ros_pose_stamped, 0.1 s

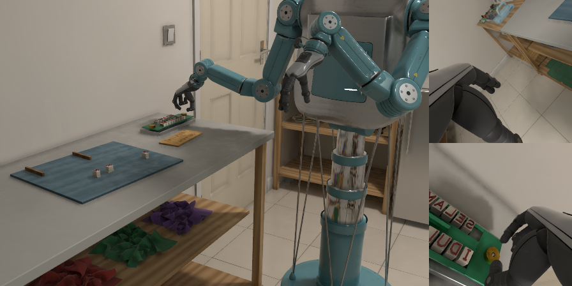R 143 -705 894, 0 0 -100, 4 -100 0, 19, tips 14 23 108, 18 69 109, 7 45 64. L 469 56 1106, 0 0 -100, -100 0 0, 96, tips 15 12 123, 21 -106 124, 4 -106 125. Base. Camera 1576 752 1406, -71 -63 -31, -67 75 0
right_pose: {position: {x: 0.1432, y: -0.7052, z: 0.8936}, orientation: {x: -1.000, y: -0.019, z: -0.001, w: 0.000}}
right_gripper: {position: 0.0188}
right_thumb: {thumb_x: 0.0139, thumb_y: 0.0234, thumb_z: 0.1078}
right_index: {index_x: 0.0177, index_y: 0.0695, index_z: 0.1086}
right_middle: {middle_x: 0.0067, middle_y: 0.0448, middle_z: 0.0639}
left_pose: {position: {x: 0.4693, y: 0.0558, z: 1.1063}, orientation: {x: -0.707, y: 0.707, z: 0.000, w: 0.000}}
left_gripper: {position: 0.0960}
left_thumb: {thumb_x: 0.0152, thumb_y: 0.0120, thumb_z: 0.1231}
left_index: {index_x: 0.0212, index_y: -0.1057, index_z: 0.1242}
left_middle: {middle_x: 0.0041, middle_y: -0.1062, middle_z: 0.1253}
base: {forward: 0.0000, left: 0.0000, turn_left: 0.000}

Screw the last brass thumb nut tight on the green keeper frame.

right_pose: {position: {x: 0.1432, y: -0.7042, z: 0.9160}, orientation: {x: -1.000, y: -0.018, z: 0.000, w: 0.001}}
right_gripper: {position: 0.0208}
right_thumb: {thumb_x: 0.0154, thumb_y: 0.0223, thumb_z: 0.1065}
right_index: {index_x: 0.0171, index_y: 0.0721, index_z: 0.1081}
right_middle: {middle_x: 0.0067, middle_y: 0.0447, middle_z: 0.0701}
left_pose: {position: {x: 0.4694, y: 0.0557, z: 1.1062}, orientation: {x: -0.707, y: 0.707, z: 0.000, w: 0.000}}
base: {forward: 0.0001, left: 0.0000, turn_left: 0.000}
